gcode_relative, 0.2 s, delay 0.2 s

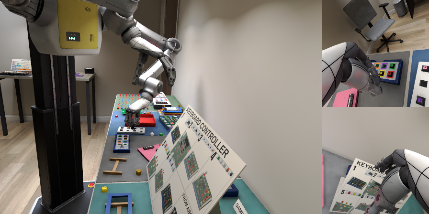R 623 -98 355, 5 2 -100, 91 41 6, 104, tips 9 -10 133, 25 112 135, 7 113 135, -11 113 131. L 382 90 72, -1 -8 -100, 17 98 -8, 0, tips 18 -43 122, 20 -58 123, 7 -48 69, -11 -46 62. Base. Camera 1036 -698 480, -51 81 -28, 84 54 6

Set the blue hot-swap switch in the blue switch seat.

T1 G91 G1 X0.0 Y-0.8 Z-0.2
T2 G91 G1 X3.1 Y-26.6 Z-6.9 A-0.3 B0.3 C-13.1 S0.0
